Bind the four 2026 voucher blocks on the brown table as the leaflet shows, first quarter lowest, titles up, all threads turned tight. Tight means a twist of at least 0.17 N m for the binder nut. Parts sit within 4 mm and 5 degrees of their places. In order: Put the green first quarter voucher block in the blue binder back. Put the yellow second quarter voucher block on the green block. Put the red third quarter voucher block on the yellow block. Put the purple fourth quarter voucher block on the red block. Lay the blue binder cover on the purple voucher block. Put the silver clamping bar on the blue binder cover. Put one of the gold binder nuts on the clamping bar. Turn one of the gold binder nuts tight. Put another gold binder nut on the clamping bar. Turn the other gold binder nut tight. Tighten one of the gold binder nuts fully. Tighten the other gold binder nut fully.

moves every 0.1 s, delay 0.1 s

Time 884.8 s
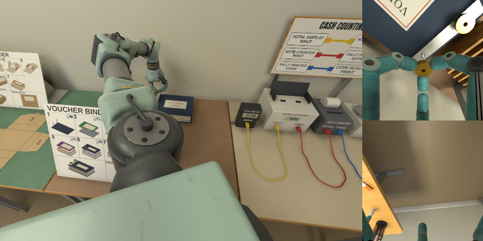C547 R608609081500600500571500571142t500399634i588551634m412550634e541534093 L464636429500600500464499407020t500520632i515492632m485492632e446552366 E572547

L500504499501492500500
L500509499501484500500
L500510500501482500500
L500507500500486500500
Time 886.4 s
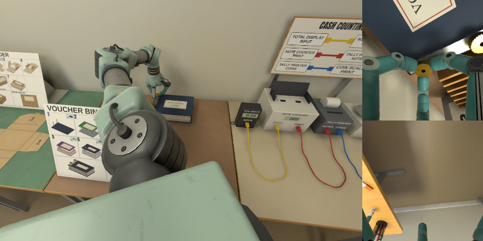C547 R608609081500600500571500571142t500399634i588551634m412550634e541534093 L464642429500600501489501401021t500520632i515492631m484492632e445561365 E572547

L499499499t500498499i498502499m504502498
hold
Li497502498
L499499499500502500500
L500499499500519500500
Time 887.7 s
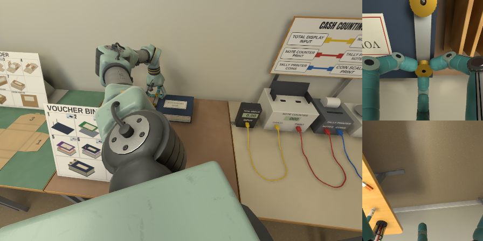C547 R608609081500600500571500571142t500399634i588551634m412550634e541534093 L465642429500600500404500472020t500520631i515492631m484492631e446560365 E572547

L500499498500575500500t500495498
L500499498500575500500
L500499499500575500500e500500500
L500499499500575500500
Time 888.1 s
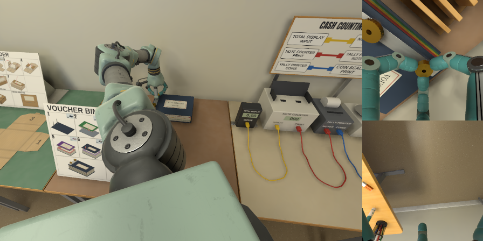C547 R608609081500600500571500571142t500399634i588551634m412550634e541533093 L465642429500600500415500553020t500520631i515492630m485492631e445559365 E572547

L499499498500574500500
L499499498500574500500
L499499499500574500500t500496498i495502498m505503497e500499500
L499499499500575500500
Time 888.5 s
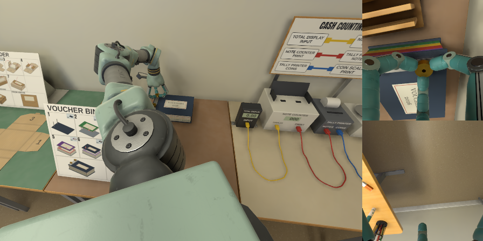C547 R608609081500600500571500571142t500399634i588551634m412550634e542534093 L464642428500600500483500599020t500520631i515492631m485492631e445558365 E572547

L499499499500575500500
L499499499500575500500
L499499499500575500500e500501500
L499499499500575500500m504502498
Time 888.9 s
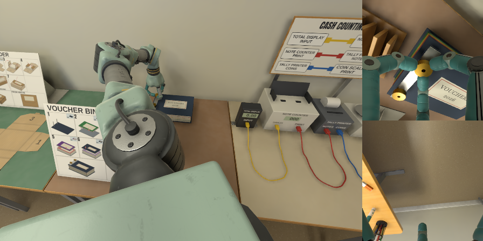C547 R608609081500600500571500571142t500399634i588551634m412550634e542534093 L464642428500600500562500578020t500520631i515492631m485492631e446557366 E572547

L500499499500574500500
L500499499500574500500
L500499500500574500500
L500499500500575500500t500497498i496503497e501500499
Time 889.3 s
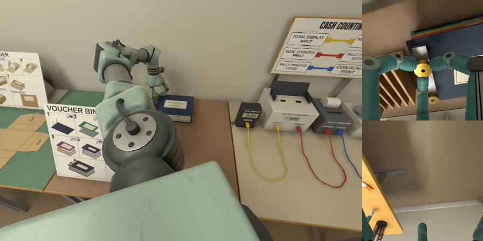C547 R608609081500600500571500571142t500399634i588551634m412550634e541534093 L464642429500600500600500506020t500519631i515491631m485492631e446557366 E572547

L500499500501575500500
L500499500501575500500
L500499500500573500500m505503497
L500499500500556501500
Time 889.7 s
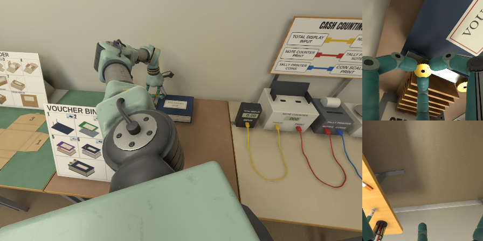C547 R608609081500600500571500571142t500399634i588551634m412550634e541534093 L464642429500600501571500430020t500519631i515491631m485492631e446557366 E572547

L500499499500533500500i495504497
Lm506504496
hold
hold
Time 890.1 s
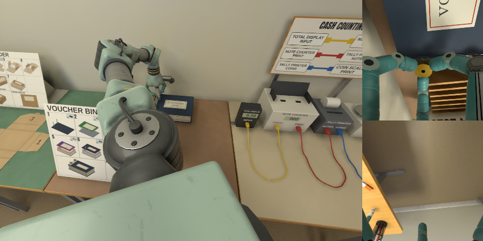C547 R608609081500600500571500571142t500399634i588551634m412550634e541534093 L464642429500600501529501404020t500519631i515492631m485492631e447556366 E572547

hold
Lt500498499i497502499m504502498
L499498499t500499500i499500500m501500500
Lt500501500i501499500m499499500
Lt500503500i502499500m498499500
Lt500504500i503499500m497499500
hold
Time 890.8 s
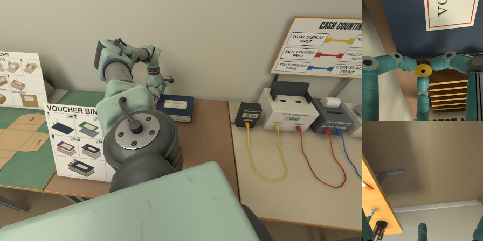C547 R608609081500600500571500571142t500399634i588551634m412550634e541534093 L464642429500600501529500404023t500520631i516490631m483491632e447556366 E572547

Li502499500m498499500
Li502499500m498498500
L499498499500491500500t500501501i502499501
L500497499500470500500i502499501e498503499
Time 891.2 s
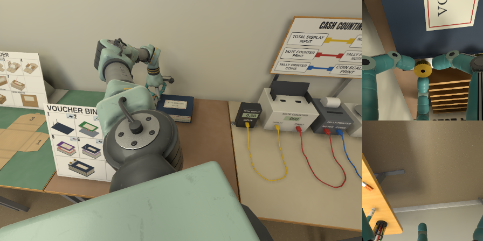C547 R608609081500600500571500571142t500399634i588551634m412550634e541534093 L464642429500600501529500404029t500524631i519489631m480489632e447556366 E572547

L500496499500448500500m499499501
L500497499500433500500
L499498500500428500500e500503500
L499499500500426500500
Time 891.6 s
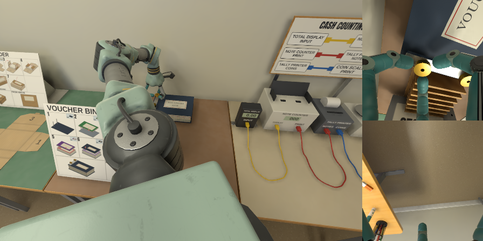C547 R608609081500600500571500571142t500399634i588551634m412550634e541533093 L464641429500600500575500434032t500524632i520489632m479488633e446557366 E572547

L500499500500426499500
L499499499500426499500
L499498499500426500500e500501500
L499498499500425500500
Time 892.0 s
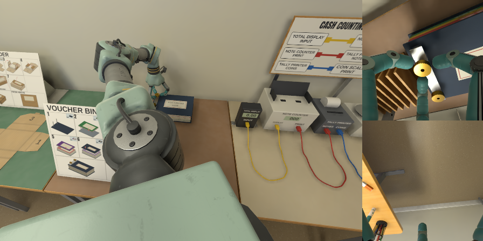C547 R608609081500600500571500571142t500399634i588551634m412550634e541533093 L464641429500600500599500511032t500524632i520488632m479488633e446557366 E572547

L500498500500425500500
L499499500500425500500e500502499
L500499500500426500500
L500499499501426500500
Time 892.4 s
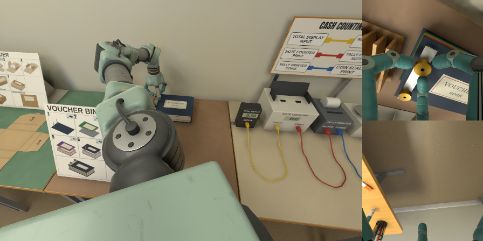C547 R608609081500600500571500571142t500399634i588551634m412550634e541534093 L464641429500600500558500582032t500524632i520488632m479488633e446557366 E572547

L499499499501426500500e498503500
L499499499500425499500
L499499500500425499500
L499499499500425499500e499504500
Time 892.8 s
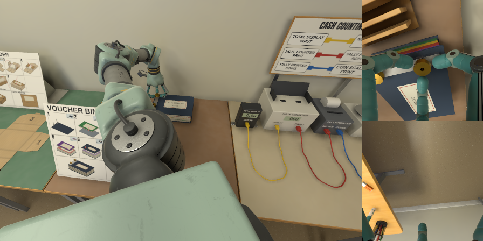C547 R608609081500600500571500571142t500399634i588551634m412550634e541533093 L464641429500600501478499598032t500524632i520488632m479488633e445558365 E572547

L499499499500426500500
L499499499500426500500
L499499500500426500500
L499499500500425499500e500503500
